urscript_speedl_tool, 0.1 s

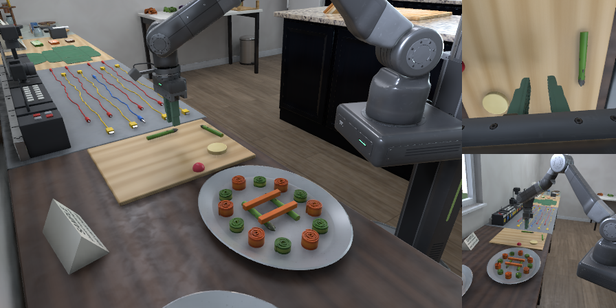R -170 370 870, 1 100 0, -57 1 82, 24. Camera 461, -1 49 87, 100 2 0

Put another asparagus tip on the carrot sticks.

speedl(in_tool([0.008, 0.203, 0.031, 0.00, 0.00, 0.00]), a=5)
rq_move(200)
